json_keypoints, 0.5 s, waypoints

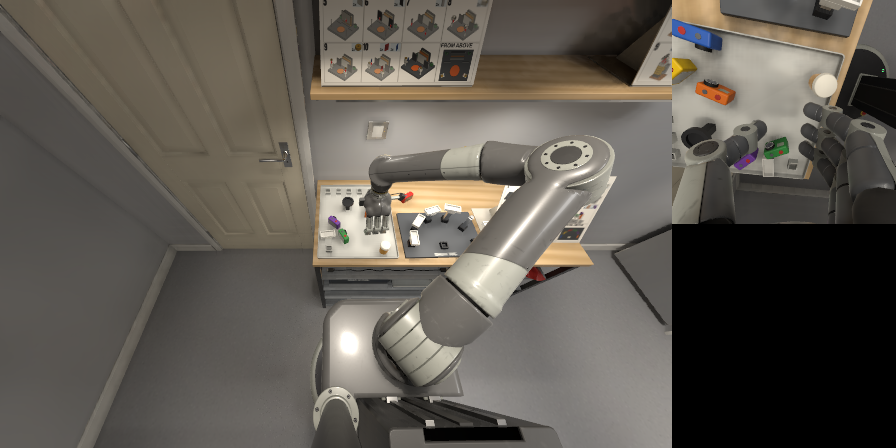R 517 3 134, -2 0 -100, -99 -11 2, 46, tips 0 -36 176, 30 34 178, 0 33 178, -30 33 178. Base. Camera 10 156 896, 55 -1 -84, -1 -100 0
{"arm": {"points": [519.6, 3.5, 254.0, 549.5, 6.9, 133.3, 484.3, -0.2, 134.8], "thumb": [0.0, -35.6, 175.9], "index": [30.3, 33.6, 178.1], "middle": [0.0, 33.4, 177.7], "ring": [-30.3, 33.4, 177.9]}, "base": [0.0, 0.0, 0.000]}

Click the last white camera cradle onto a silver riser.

{"arm": {"points": [535.4, 183.0, 206.1, 564.2, 186.0, 85.1, 498.8, 178.2, 87.3], "thumb": [0.0, -36.1, 176.0], "index": [30.3, 32.8, 177.8], "middle": [0.0, 33.3, 177.8], "ring": [-30.3, 33.3, 177.9]}}
